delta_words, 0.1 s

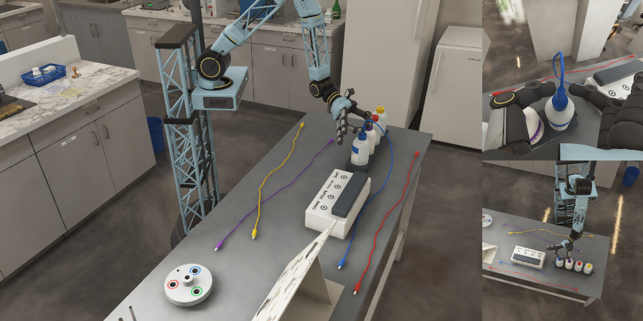R 459 835 1456, 53 38 -75, -82 1 -58, 21, tips 0 -24 158, 30 125 157, 0 21 160, -30 122 159. Base. Camera 1039, -3 55 83, 100 6 0

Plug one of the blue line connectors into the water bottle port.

R up 6 away 1 open 1t500500500i500500500m500500500r500504497 B500500500
